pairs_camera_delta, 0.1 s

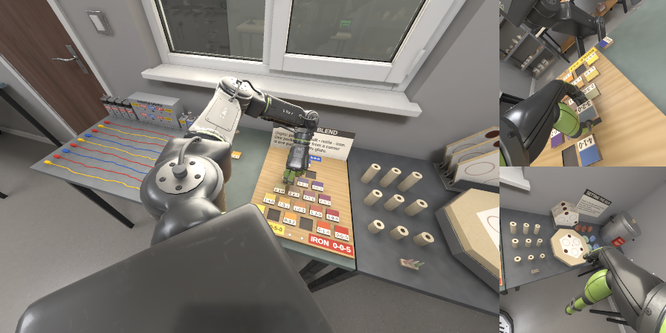R 445 87 81, 0 66 75, 89 -35 30, 96, tips 15 -12 123, 21 106 124, 4 106 125, -13 107 122, -28 104 102. L 157 36 693, 0 67 74, 30 -71 64, 37, tips 15 -20 124, 24 -72 126, 7 -72 125, -10 -43 56, -22 -41 51. Base. Head 63 49. Camera 597, 0 -66 -75

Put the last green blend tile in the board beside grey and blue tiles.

R: position x=-1 y=+0 z=+0 thumb thumb_x=+0 thumb_y=+0 thumb_z=+0 | L: position x=+7 y=+0 z=+3 rotation rx=+0.2 ry=+0.2 rz=-0.2 grip=-14 thumb thumb_x=+1 thumb_y=-16 thumb_z=-4 index index_x=-1 index_y=+9 index_z=-2 middle middle_x=+0 middle_y=+7 middle_z=-3 ring ring_x=+0 ring_y=+0 ring_z=+0 little little_x=+1 little_y=+0 little_z=+0 | base forward=+0 left=+0 turn_left=+0.0 | head pan=-0.2 tilt=+0.0
